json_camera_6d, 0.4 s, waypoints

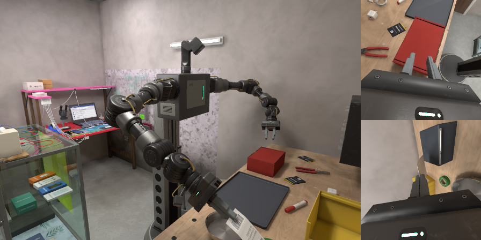R 142 270 576, 74 57 -36, -40 80 45, 0. L 578 114 1323, -30 81 -50, -87 -2 50, 31. Base. Camera 571, 0 -97 -23
{"right": {"position": [0.142, 0.270, 0.576], "rotation": [-0.545, 0.186, -0.818, -0.399, 0.800, 0.448], "gripper": 0.000}, "left": {"position": [0.578, 0.114, 1.323], "rotation": [-0.397, -0.583, -0.709, -0.867, -0.015, 0.498], "gripper": 0.031}, "base": [0.000, 0.000, 0.000]}

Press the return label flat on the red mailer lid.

{"right": {"position": [0.184, 0.230, 0.670], "rotation": [-0.366, 0.212, -0.906, -0.439, 0.819, 0.369], "gripper": 0.000}, "left": {"position": [0.592, 0.138, 1.311], "rotation": [-0.286, -0.539, -0.792, -0.913, -0.097, 0.396], "gripper": 0.031}, "base": [0.000, 0.000, 0.000]}
